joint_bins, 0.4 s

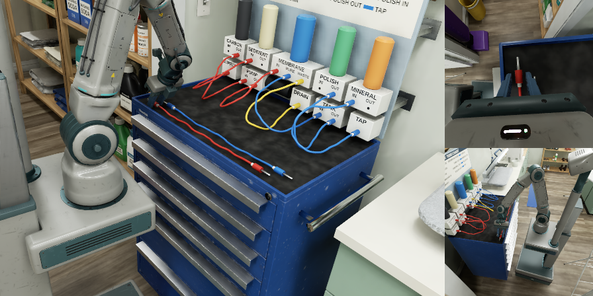R joints 4 13 31 131 41 35 -106, 370 254 15, -6 50 -87, 99 12 0, 29. Torso joints 508. Base. Camera -207 -839 588, 54 67 -51, 81 -58 8

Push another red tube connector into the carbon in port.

128 128 128 128 128 128 128 0 128 128 128 128
